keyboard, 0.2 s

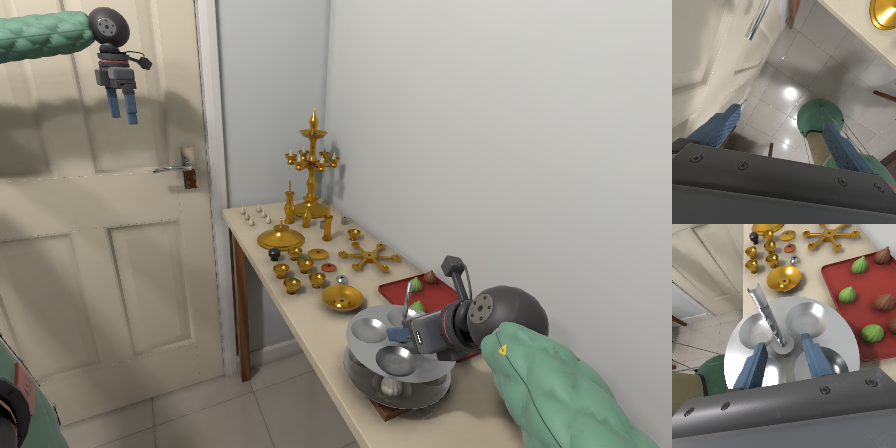R 147 404 490, -36 64 67, 88 0 47, 46. L -556 164 998, 0 100 0, 73 0 -68, 110. Base. Camera 521, 3 40 91, 100 -6 0

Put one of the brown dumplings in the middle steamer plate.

R> d20 r15 s9 k1 e4 l1 x3 L> r1 s1
